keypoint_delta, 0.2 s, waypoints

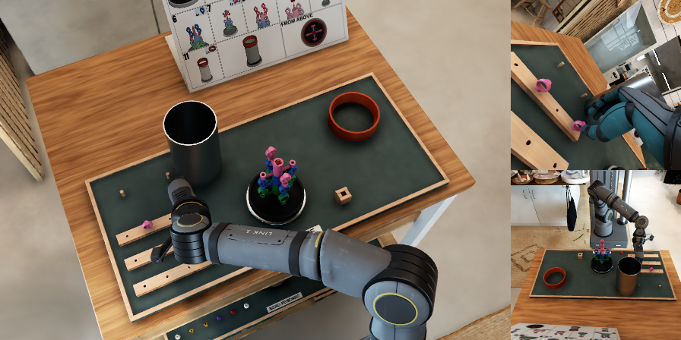R -137 902 416, 8 96 26, -39 -21 90, 19, tips 13 23 104, 20 55 106, 5 55 106. Base. Camera 968, 0 88 47, 100 1 0

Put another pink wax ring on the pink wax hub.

R501517500498500502501503494t500500500i500500500m500499500 B500500500
